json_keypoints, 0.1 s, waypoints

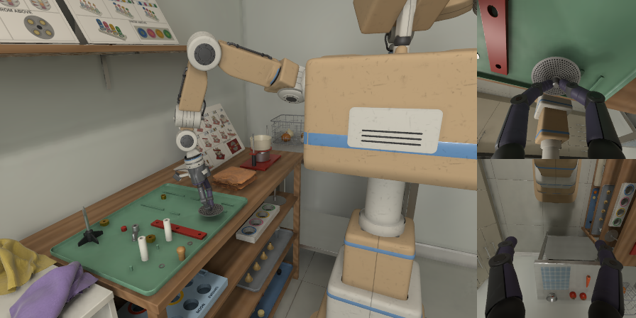R 283 14 329, 0 0 -100, 0 100 0, 126, tips 0 -74 146, 0 74 147. L -153 513 53, 9 -22 -97, 92 38 0, 7, tips 0 12 146, 0 -12 146. Base. Camera -885 -7 518, 83 46 -33, 47 -88 -5
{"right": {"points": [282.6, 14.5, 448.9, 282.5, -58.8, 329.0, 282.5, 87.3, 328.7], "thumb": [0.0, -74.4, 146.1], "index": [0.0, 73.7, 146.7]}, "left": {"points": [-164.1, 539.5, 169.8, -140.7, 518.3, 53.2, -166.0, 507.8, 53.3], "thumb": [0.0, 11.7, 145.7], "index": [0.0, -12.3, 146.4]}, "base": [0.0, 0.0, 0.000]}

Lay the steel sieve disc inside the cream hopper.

{"right": {"points": [283.1, 14.5, 448.7, 283.0, -58.6, 328.7, 282.9, 87.5, 328.6], "index": [0.0, 73.6, 146.8]}, "left": {"points": [-131.0, 552.6, 198.2, -110.7, 529.5, 81.8, -129.1, 521.7, 81.9], "thumb": [0.0, 2.7, 141.7], "index": [0.0, 1.7, 140.4]}, "base": [-0.2, 0.0, 0.000]}
